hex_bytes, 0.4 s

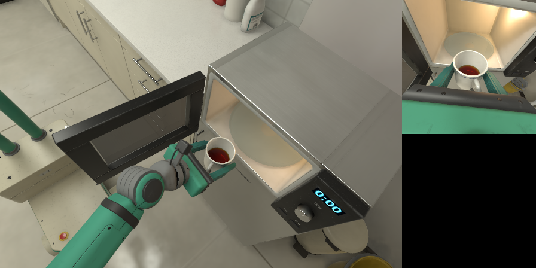R 109 575 268, 70 50 51, 59 0 -81, 79. Camera 1556, 7 86 50, 100 -9 0

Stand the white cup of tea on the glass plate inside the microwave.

9A0843BDB7F280F7F574F
